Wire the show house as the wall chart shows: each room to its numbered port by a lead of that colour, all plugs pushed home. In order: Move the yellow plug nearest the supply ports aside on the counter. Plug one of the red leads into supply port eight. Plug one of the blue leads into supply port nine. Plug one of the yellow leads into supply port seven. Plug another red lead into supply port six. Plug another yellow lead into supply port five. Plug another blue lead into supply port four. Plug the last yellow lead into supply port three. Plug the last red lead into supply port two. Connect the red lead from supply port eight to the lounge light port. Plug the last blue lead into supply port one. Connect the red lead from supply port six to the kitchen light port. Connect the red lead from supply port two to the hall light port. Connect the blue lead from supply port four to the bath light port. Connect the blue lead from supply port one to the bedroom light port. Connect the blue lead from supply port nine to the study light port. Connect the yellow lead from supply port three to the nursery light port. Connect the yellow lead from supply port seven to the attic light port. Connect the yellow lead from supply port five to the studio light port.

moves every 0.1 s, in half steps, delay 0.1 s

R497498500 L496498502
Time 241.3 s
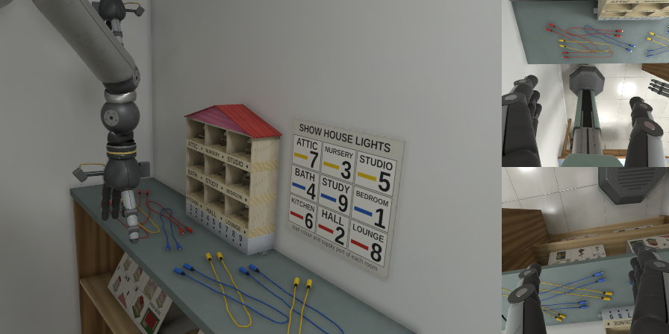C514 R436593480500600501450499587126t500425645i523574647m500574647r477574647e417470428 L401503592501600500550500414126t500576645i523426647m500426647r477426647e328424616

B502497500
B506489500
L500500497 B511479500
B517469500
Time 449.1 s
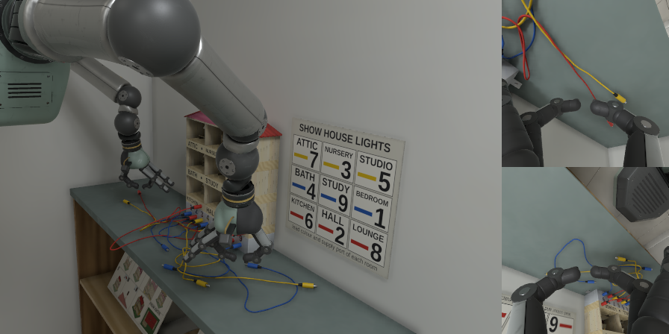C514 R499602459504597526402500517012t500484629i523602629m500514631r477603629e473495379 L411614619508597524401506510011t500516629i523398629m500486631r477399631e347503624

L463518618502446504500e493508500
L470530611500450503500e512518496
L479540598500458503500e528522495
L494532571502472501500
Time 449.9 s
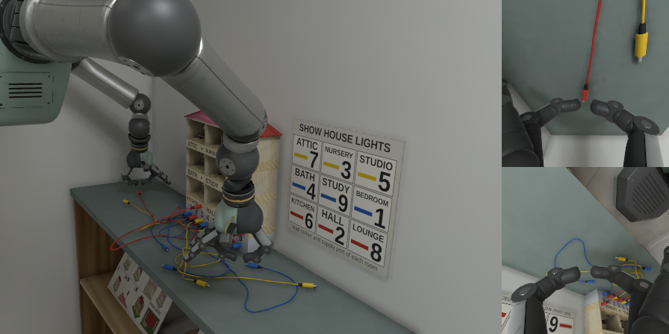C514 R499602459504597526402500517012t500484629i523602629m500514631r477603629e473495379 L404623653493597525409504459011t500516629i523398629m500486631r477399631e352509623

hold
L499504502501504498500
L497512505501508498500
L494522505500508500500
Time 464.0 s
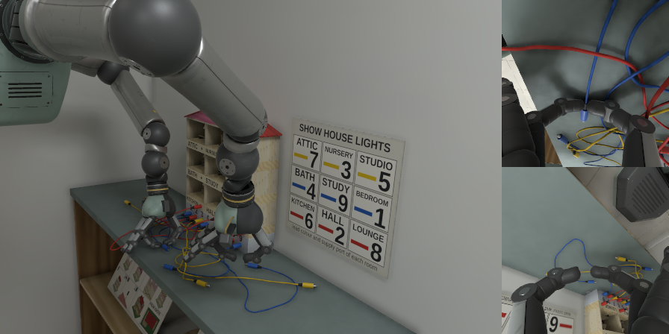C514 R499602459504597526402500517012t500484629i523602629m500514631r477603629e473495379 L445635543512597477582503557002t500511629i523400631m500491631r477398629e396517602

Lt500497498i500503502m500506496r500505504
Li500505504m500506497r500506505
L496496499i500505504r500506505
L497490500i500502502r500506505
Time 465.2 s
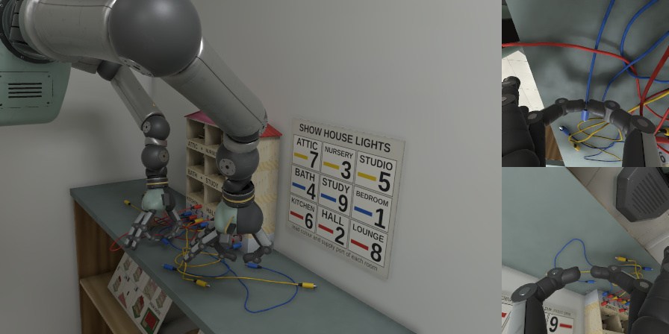C514 R499602459504597526402500517012t500484629i523602629m500514631r477603629e473495379 L445630543512597477582504557001t500511629i523409638m500492631r477410639e396514603

hold
L497490500
L497476500
L498456506502492501500
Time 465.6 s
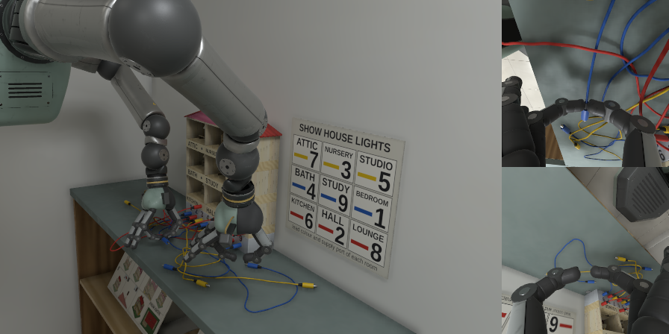C514 R499602459504597526402500517012t500484629i523602629m500514631r477603629e473495379 L445628543512596477582504557001t500511629i523410639m500492631r477410639e396513604

L500436514502482501500
L501422526500468503500e484452523
L506412536501452506500
L509412546501438506500
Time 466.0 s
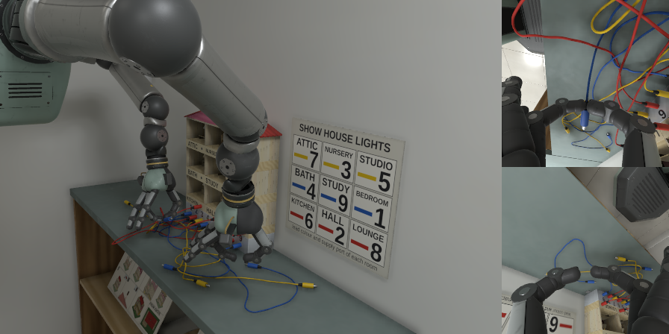C514 R499602459504597526402500517012t500484629i523602629m500514631r477603629e473495379 L446611549515597481566505575001t500511629i523410639m500493631r477410639e392503609

L507420552500430507500
L509438553499428509500
L511456554499426509500e490474507
L512478553498426506500
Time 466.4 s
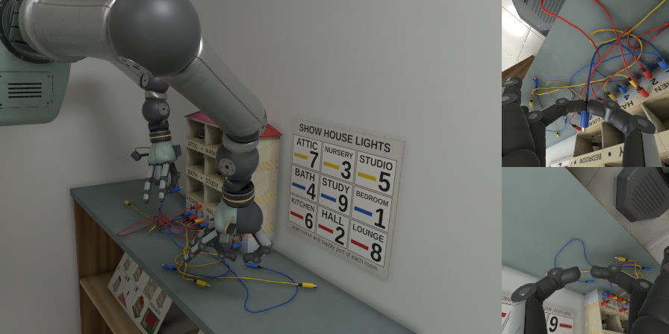C514 R499602459504597526402500517012t500484629i523602629m500514631r477603629e473495379 L449597560518598489517507598001t500511629i523410639m500493631r477410639e386496613

L511492554498426506500t500498499m500504498
L509500553495430507500i500501500
L515500552497434505500i500501501r500501500
L516502546498446503500
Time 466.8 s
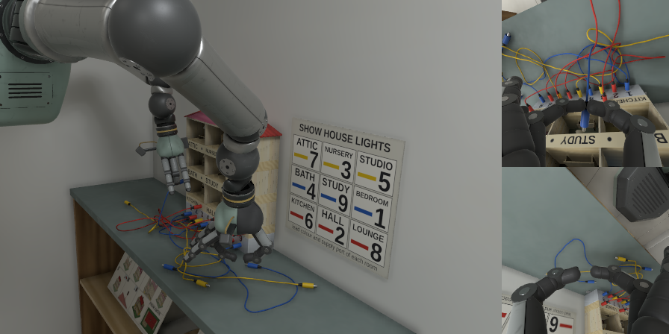C514 R499602459504597526402500517012t500484629i523602629m500514631r477603629e473495379 L452597572518598497463510592001t500511629i523410639m500493631r477411639e384498614

L519502538499460502500
L518502527499478502500
L516502516500492500500i500499499m500503498
L509502509r500499500
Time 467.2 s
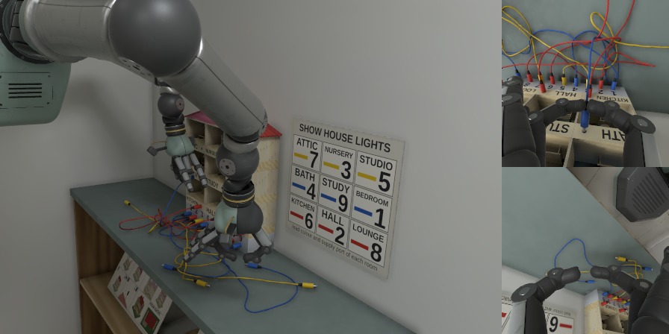C514 R499602459504597526402500517012t500484629i523602629m500514631r477603629e473495379 L456597579517599499445510583001t500511629i523410639m500493631r477411639e385499613

L504500505
Lr500499500
hold
L497500500
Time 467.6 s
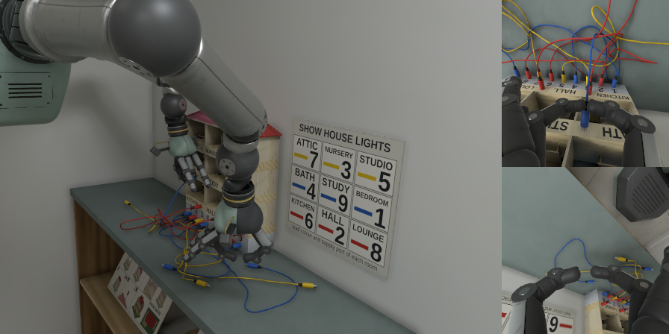C514 R499602459504597526402500517012t500484629i523602629m500514631r477603629e473495379 L457598579517598500445510583001t500511629i523409638m500493631r477410639e385499613

hold
Lr500499499
L497498500
Le504496498
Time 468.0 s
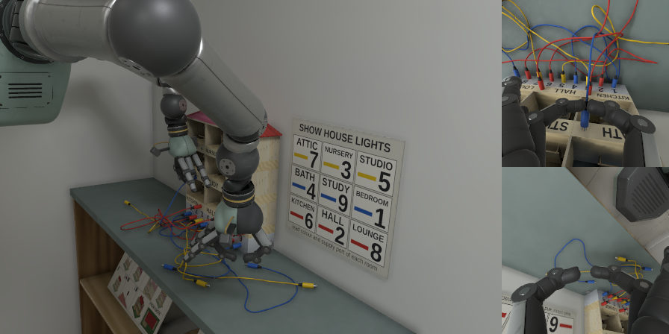C514 R499602459504597526402500517012t500484629i523602629m500514631r477603629e473495379 L457598579517598500445510583001t500511629i523409638m500493631r477409638e385499613

hold
L499502502
L500508503
L505510503
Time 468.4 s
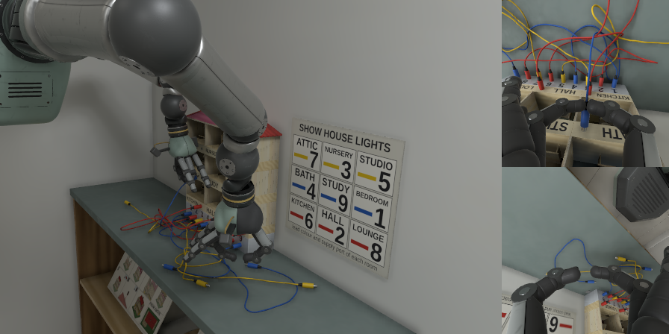C514 R499602459504597526402500517012t500484629i523602629m500514631r477603629e473495379 L458599580517598500445510583001t500511629i523409638m500493631r477409638e386499613

L508510506
L507506507
L505502506
L502502504
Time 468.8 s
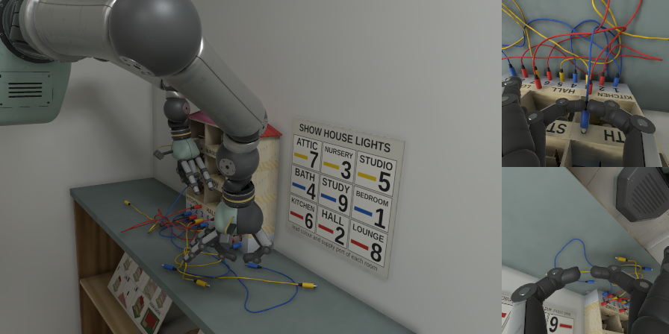C514 R499602459504597526402500517012t500484629i523602629m500514631r477603629e473495379 L460601581517598500445510583001t500511629i523409638m500493631r477409638e387500612

L500500503
hold
hold
L499492502501500496500
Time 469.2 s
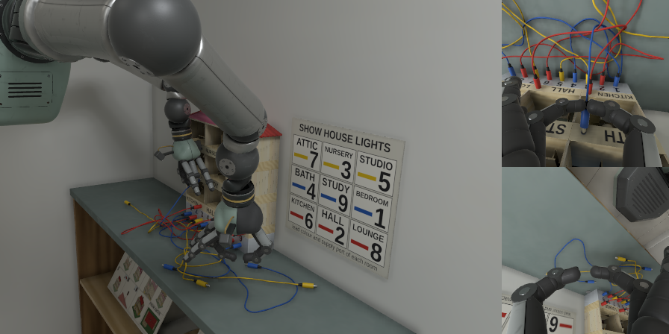C514 R499602459504597526402500517012t500484629i523602629m500514631r477603629e473495379 L460601581517598500446510583001t500511629i523409638m500493631r477409638e387501612

L497488500503500492500i500501500m500504498r500502501
L497482500507500490500t500497498i500503502m500505497r500504502
L497480500508502489500t500496498i500505503r500506503
L500484503504502491500i500507504m500506496r500506504
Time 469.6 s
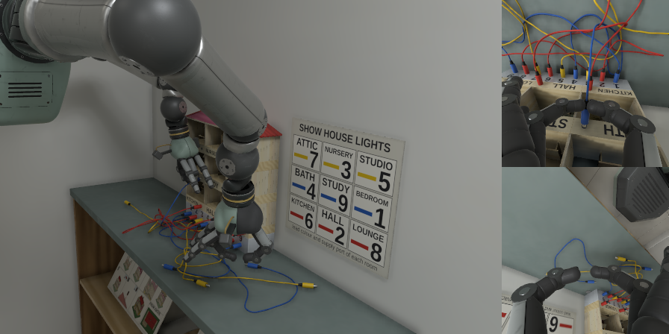C514 R499602459504597526402500517012t500484629i523602629m500514631r477603629e473495379 L460598581524597504447510584001t500511629i523412640m500493631r477413640e384499614

L504488505i500507504r500505503
L507492507501500498500i500506503r500506503
L513492509i500505502
L516492512i500504502r500504502
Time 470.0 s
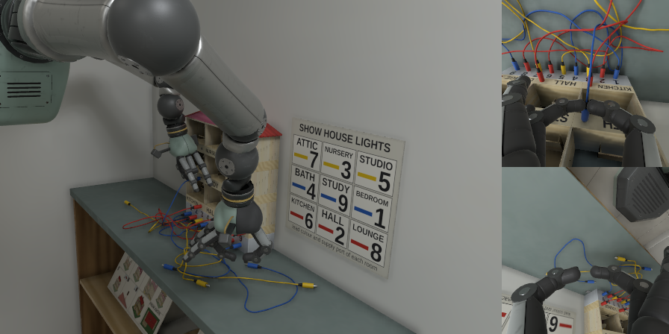C514 R499602459504597526402500517012t500484629i523602629m500514631r477603629e473495380 L460597582525597504447510584001t500511629i523420644m500493631r477419643e384499614

L518492513
L516492512
L515492510
hold
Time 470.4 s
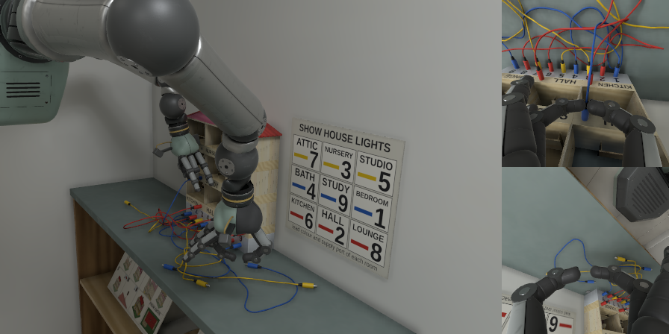C514 R499602459505597526402500517012t500484629i523602629m500514631r477603629e473495380 L461597582525597504447510584001t500511629i523422645m500493631r477421645e385499614

hold
R492498511500494500500 L510494507
R484498523500484500500 L504496505e504490498
R468500541500470500500 L499498502500500500500e499494502
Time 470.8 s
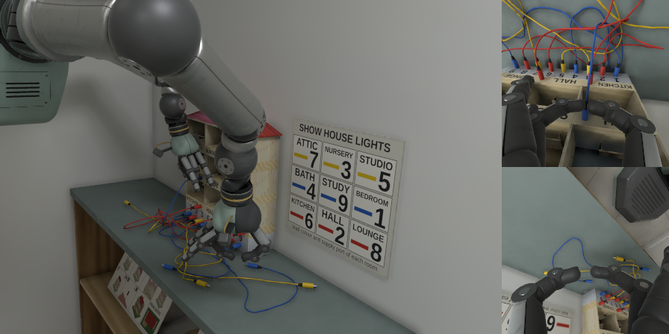C514 R497602461503597526401500512012t500484629i523602629m500514631r477603629e475496381 L461597582525597504447510584001t500511629i523422645m500492631r477421645e385498614

R453500560499456502500 L496500499t500497498m500505497r500501500e500502500
R438498576499444502500 L494500498t500499499m500502499e500502500
R430498588499434502500e567518579 L491498499t500501500m500499500r500499500e498500503
R425508592499432502500e575518602 L490496497r500499500e496496502
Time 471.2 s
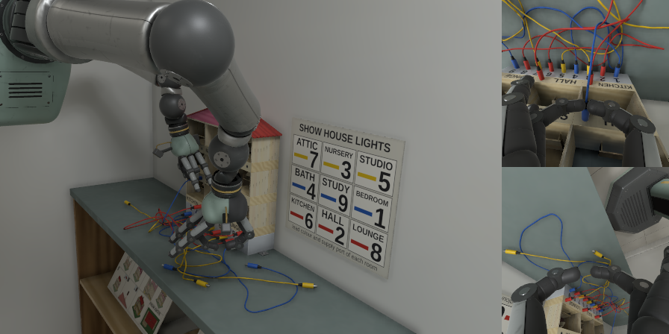C514 R485603477491597524404499471012t500484629i523602629m500514631r477603629e486499393 L461597582525597504447510584001t500511629i523422645m500492631r477422645e384498614

R427522593499432502500e572526620 L488492496t500502500m500499500
R425544592499430502500e565536637 L486488492t500502500m500499500
R426562590499432502500e552544652 L483482490t500504500i500491495m500495500r500491495
R436568580499442502500 L476480493500502500500i500486492m500495500r500486492
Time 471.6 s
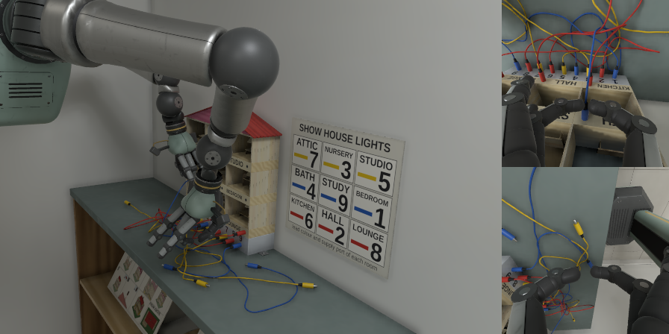C514 R469612497479597515432497427012t500484629i523602629m500514631r477603629e500507423 L458594580525597504447510584005t500514629i523420644m500490631r477420644e383497615

R447564568500452500500 L467482498500504500500t500502500i500484490r500484490
R462546547500466500500 L448484515500512500500i500487491r500487491
R474526526500478500500 L431488535502518501500i500490493r500490492
R486510512 L413494554504524501500i500493495r500493494
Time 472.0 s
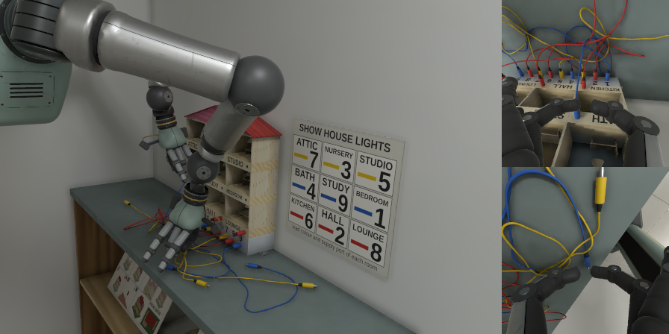C514 R460623508475597508455496411012t500484629i523602629m500514631r477603629e501514443 L448591584525597503454509588011t500516629i523403633m500486631r477402633e372494619

L399498566504530501500i500495496e384488533
L394498570504532501500e373486520
L393498571504534501500r500499499e369492512
L392500573506534499500i500499499e364498502
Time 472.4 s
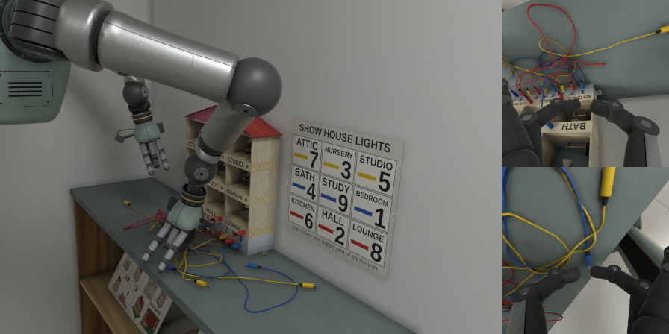C514 R459623509475597508456497410012t500484629i523602629m500514631r477603629e501515444 L424591599525597500477506597011t500516629i523398630m500486631r477398629e344492625

L396500571506532499500r500499500e368504490
L392508573504534501500e375506480
L394520570506534499500e390508471
L407536562504530498500e416512473
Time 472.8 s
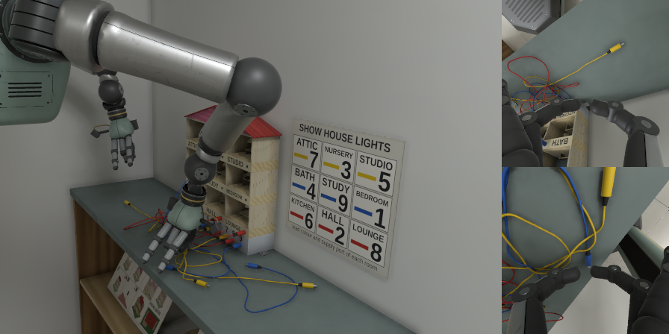C514 R459623509475597508456497410012t500484629i523602629m500514631r477603629e501515444 L401594615526597497503503600011t500516629i523398629m500486631r477397629e315493620

R500500497 L420546554503524500500e445514478
L443538538503518500500e468508487
L466526520503510500500
L487510508503504500500
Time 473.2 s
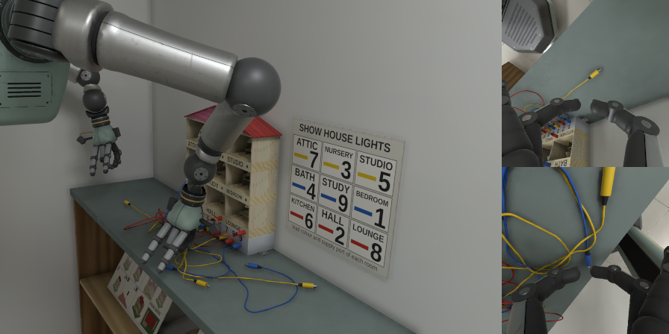C514 R459623509475597508456497410012t500484629i523602629m500514631r477603629e501515443 L388602624526597495517501599011t500516629i523398629m500486631r477397629e306495616

hold
L500498497
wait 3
R501500496 L501498496
L501496496
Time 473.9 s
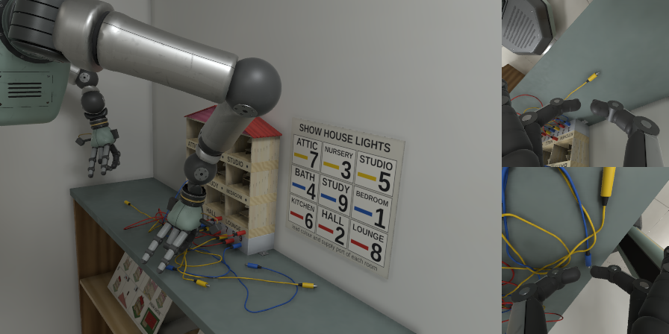C514 R460623509475597508456497410012t500484629i523602629m500514631r477603629e501515443 L387603624526597495517501599011t500516629i523398629m500486631r477397629e305495616

R501500496 L501496496
hold
hold
hold
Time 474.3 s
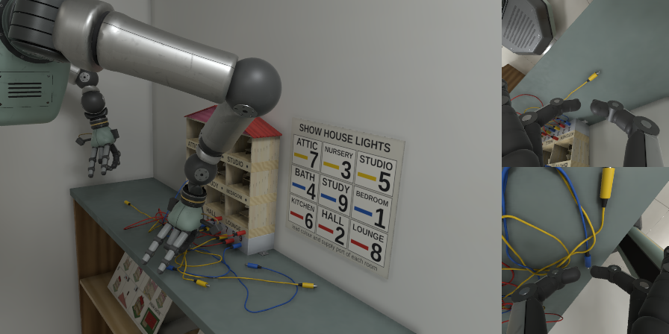C514 R460624508475597508456497410012t500484629i523602629m500514631r477603629e501515443 L388602624526597495517501599011t500516629i523398629m500486631r477397629e306495616

R493504495500502500500
R490512493500504500500
R492524494500504500500
R496532495
R498536496
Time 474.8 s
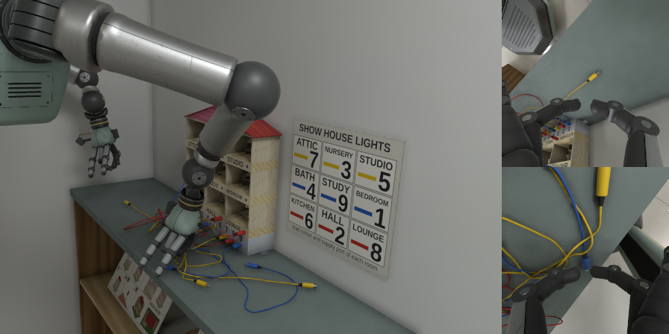C514 R458628508475597509454496411012t500484629i523602629m500514631r477603629e501518443 L388602624526597495517501599011t500516629i523398629m500486631r477397629e306495616

R498536496
R498530499
R500520497
R500510497
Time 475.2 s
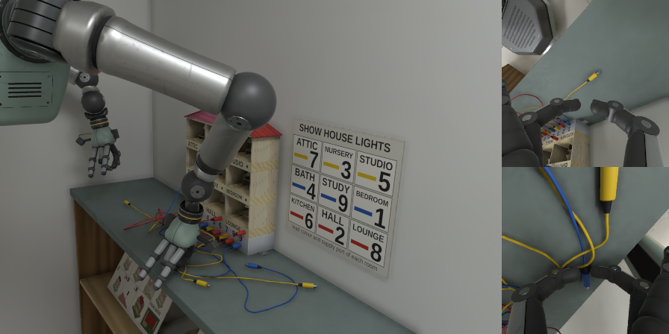C514 R458635508475597509454496411012t500485628i523602629m500514631r477603629e499522445 L388602624526597495517501599011t500516629i523398629m500486631r477397629e306495616

R499506494
hold
Rt500498503
hold
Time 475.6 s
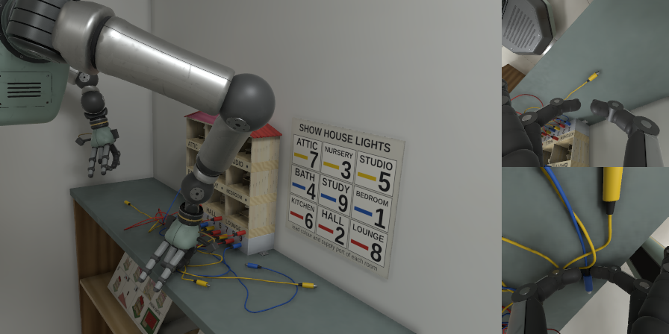C514 R458635508476597509454497411011t500485627i523602629m500514631r477603629e499522445 L388602624526597495517501599011t500516629i523398629m500486631r477397629e306495616

R501502491
R504500491
R508498489t500498503
R508496489500502500500t500498503
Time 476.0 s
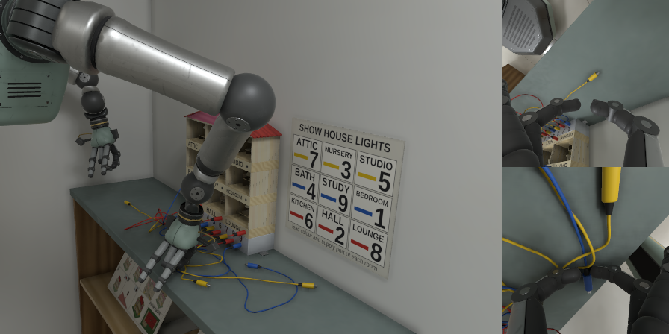C514 R459634508476597509454497411012t500485629i523602629m500514631r477603629e500521444 L388602624526597495517501599011t500516629i523398629m500486631r477397629e306495616

R506496492
hold
Rt500499501
Rt500502500m500498500
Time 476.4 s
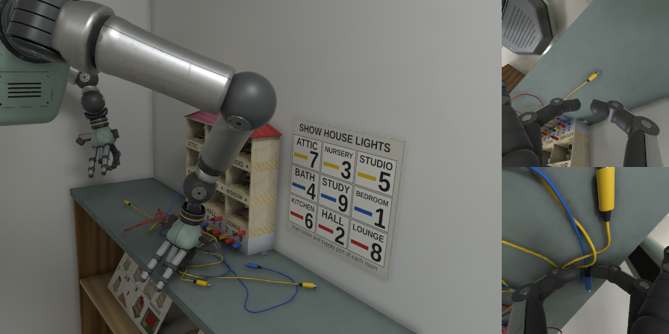C514 R460634507476597510453497412013t500483630i523602629m500514631r477603629e500521443 L388602624526597495517501599011t500516629i523398629m500486631r477397629e306495616

Rt500506499m500495500
Rm500495500
Rt500506499m500494500
Rt500505499m500494500
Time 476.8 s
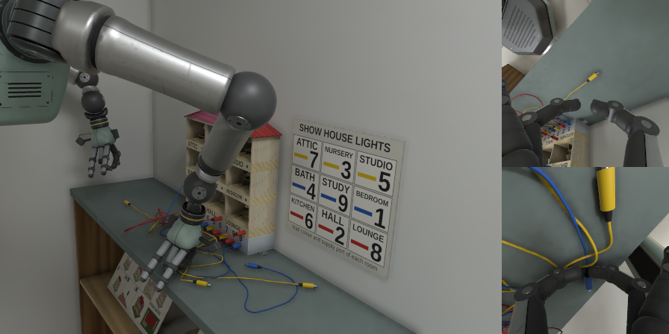C514 R460634507476597509453497412005t500487630i523602629m500510631r477603629e500521443 L388602624526597495517501599011t500516629i523398629m500486631r477397629e306495616

Rt500504499m500499499
Rt500505499
R500496497t500502498i500499501m500496498r500499501
R500490497t500502497i500495504m500493497r500495504
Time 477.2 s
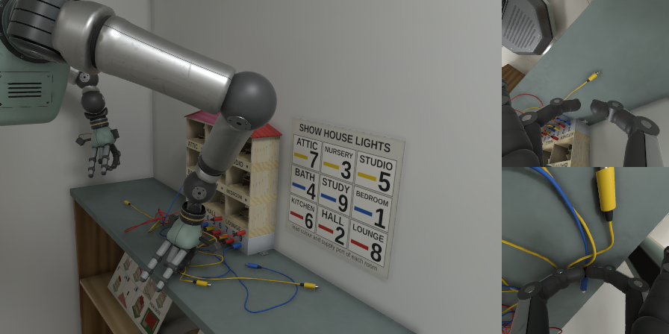C514 R460634507476597509453497412000t500491630i523602629m500508631r477603629e500520442 L388602624526597495517501599011t500516629i523398629m500486631r477397629e306495616

R500482497i500494505r500494505
R500478497t500502498i500494505m500495498r500494505
R500482497i500494505r500494505
R500486500i500493505r500494505
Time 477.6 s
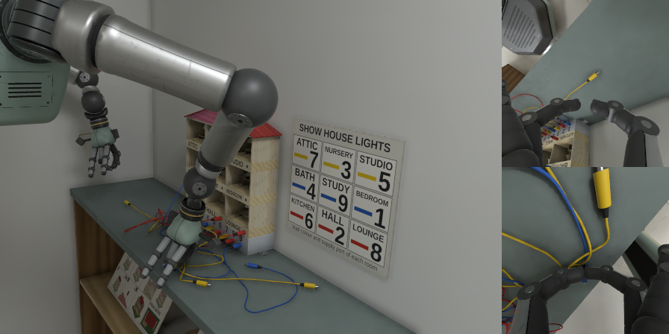C514 R460630506476597509453497412000t500491628i523596634m500505630r477597634e500519441 L388602624526597495517501599011t500516629i523398629m500486631r477397629e306495616

Ri500493505r500493505
Ri500493504m500496498r500493504
Ri500493504
Rt500501499i500496502m500498499r500497502
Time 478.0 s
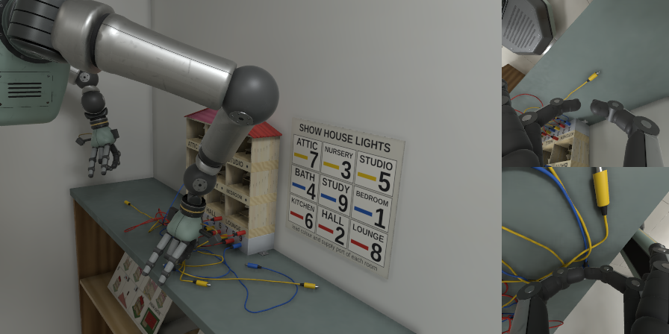C514 R460629507476597509453497412000t500491628i523588640m500504630r477588640e500518441 L388602624526597495517501599011t500516629i523398629m500486631r477397629e306495616

Ri500499500r500499501
R498494499t500499500i500505497m500501500r500503498
R498486499t500496500i500512492m500506501r500510493e504488505
R500476497t500494500i500515490m500509501r500513491
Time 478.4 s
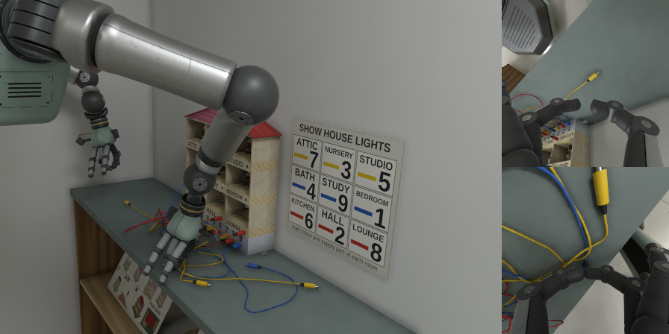C514 R460628507476597509453497412000t500489629i523590638m500506630r477590638e501517441 L388602624526597495517501599011t500516629i523398629m500486631r477397629e306495616

R500470497i500512491r500512491
R500474497r500507494
R500482497
Ri500503497r500503497
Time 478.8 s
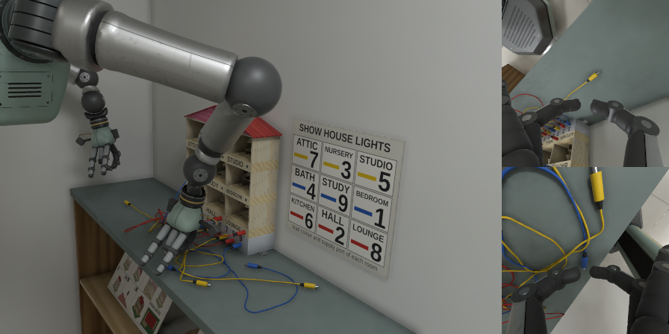C514 R460622506476597509453497412012t500485628i523600632m500514631r477600632e501514440 L388602624526597495517501599011t500516629i523398629m500486631r477397629e306495616

Ri500503497r500503497
R498498499r500503497
hold
Ri500503498
R497506498500504500500r500503498
R493514500500510500500i500503497
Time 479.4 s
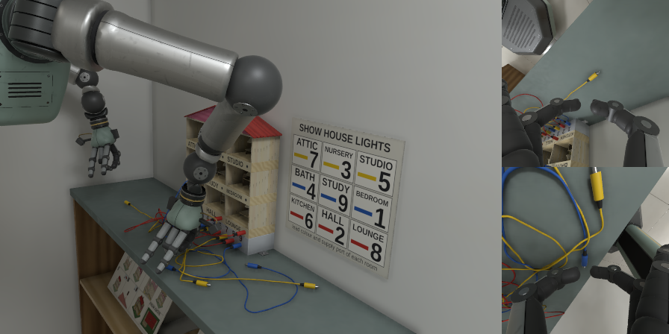C514 R460622507476597509453497412012t500484629i523600631m500514631r477599632e501514440 L388602624526597495517501599011t500516629i523398629m500486631r477397629e306495616

R490526500500516500500r500503497
R490536503500518500500
R492542501500514500500
R496540499500508500500
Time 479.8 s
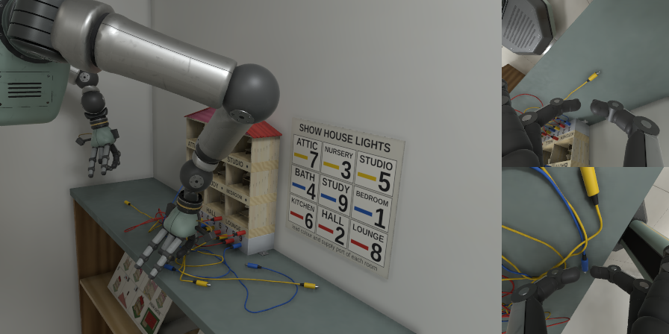C514 R458629507477597512443496418012t500484629i523602629m500514631r477602629e500520441 L388602624526597495517501599011t500516629i523398629m500486631r477397629e306495616

R497532498
R500522497
R500510497
hold
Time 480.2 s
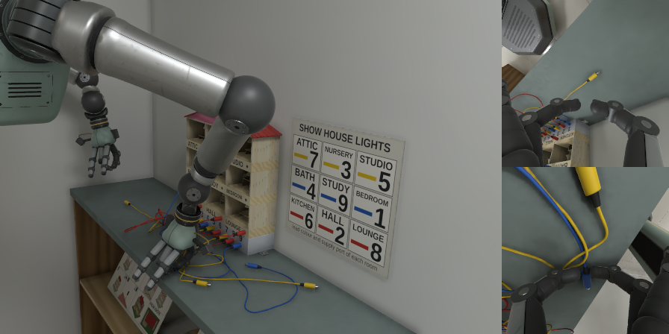C514 R457635508477597512441496419012t500485627i523603629m500514631r477602629e499522442 L388602624526597495517501599011t500516629i523398629m500486631r477397629e306495616

R499506494t500499502
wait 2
R499504494
Rt500500502m500499500
R499502494t500504501m500495500
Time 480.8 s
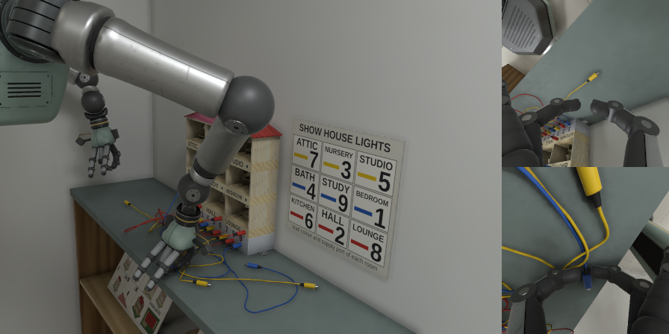C514 R457635508477597513441497419011t500485628i523603629m500514630r477602629e499522442 L388602624526597495517501599011t500516629i523398629m500486631r477397629e306495616

hold
R499504494t500504501m500495500
Rt500499501m500498500
Rt500501500i500499501m500497499r500499501
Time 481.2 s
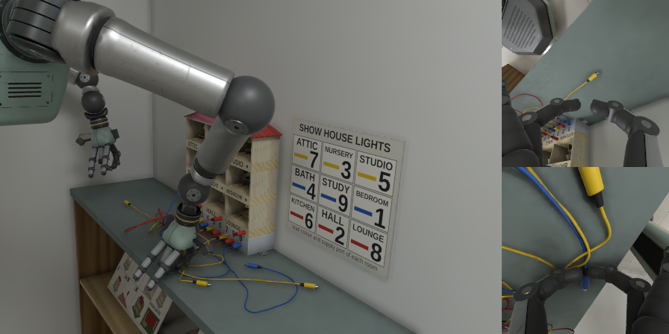C514 R458635508477597513441497419005t500487628i523603629m500510631r477602629e499522442 L388602624526597495517501599011t500516629i523398629m500486631r477397629e306495616

Rt500502499i500494505m500494497r500494505
R499500494t500503499
R499494494i500494505r500494505
R499486494i500494505r500494505
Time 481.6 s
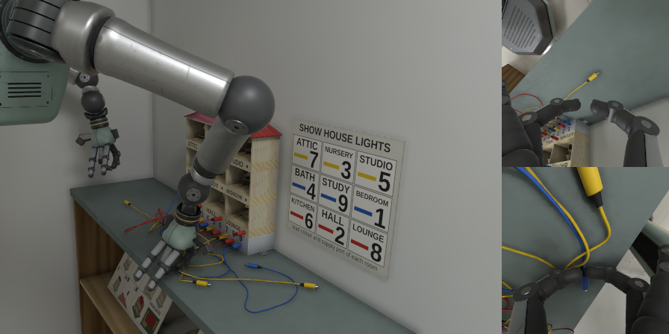C514 R457634508477597512441496419004t500487628i523597634m500508630r477597634e499522442 L388602624526597495517501599011t500516629i523398629m500486631r477397629e306495616

R500478497i500493505m500496498r500493505
R498480499i500494504m500497498r500494504
R498486499t500502499i500497502r500497502
R500492497i500498501r500498501
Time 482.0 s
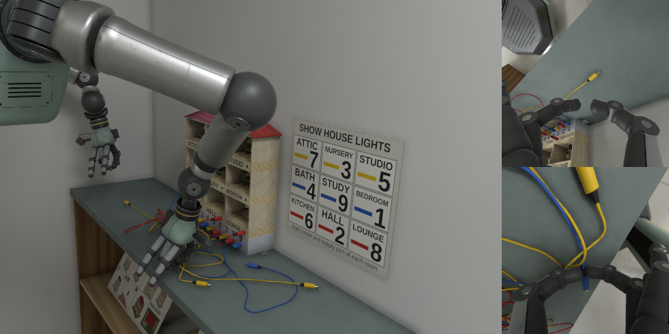C514 R457631507477597512441496419004t500487629i523590639m500508631r477590639e500520441 L388602624526597495517501599011t500516629i523398629m500486631r477397629e306495616

Ri500499500r500499500
hold
hold
hold
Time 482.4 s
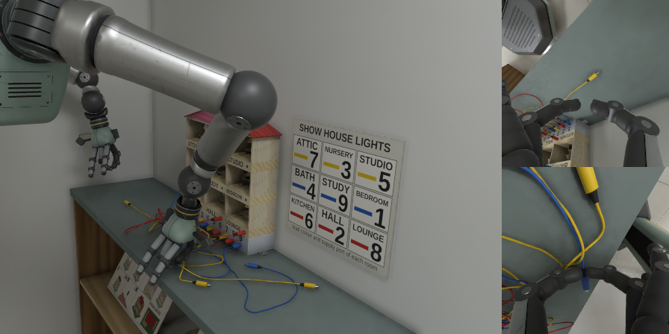C514 R457630507477597512441496419004t500487629i523589639m500508631r477589639e500520441 L388602624526597495517501599011t500516629i523398629m500486631r477397629e306495616

Ri500501499r500502499
R498496499
R498488499
R501476498500502500500
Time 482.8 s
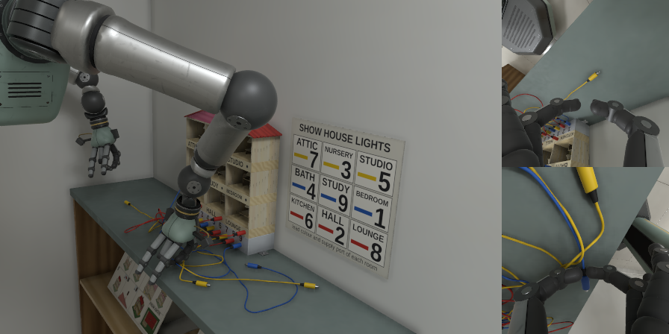C514 R457629508477597512441496419004t500487629i523590638m500508631r477591638e500520441 L388602624526597495517501599011t500516629i523398629m500486631r477397629e306495616

R504454501500508500500e507474493
R509434504500518500500e510462490
R517418510498536499500
R524412517497552498500
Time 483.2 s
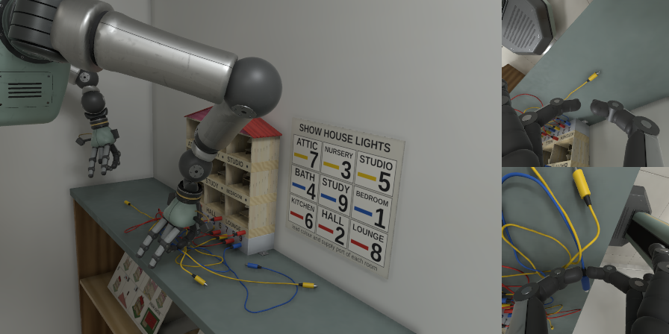C514 R460616509479597515429496429004t500487629i523590638m500508630r477591638e502512437 L388602624526597495517501599011t500516629i523398629m500486631r477397629e305496616

R532416520496564499500
R535428523494570501500
R539446525494576501500i500501500m500499500
R537468524494574501500t500501501i500513491m500500502r500512491e505484513
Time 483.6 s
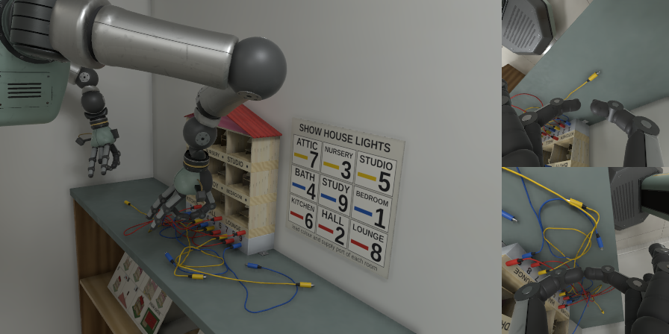C514 R468600514489597520404494474000t500489628i523590638m500506629r477591638e503506436 L388602624526597495517501599011t500516629i523398629m500486631r477397629e305496616

R539482525496576502500t500504501m500498502e503488524
R538494527496574502500r500509493
R539500525496576502500t500505500
R537500524498574503500t500501499i500500499m500497498
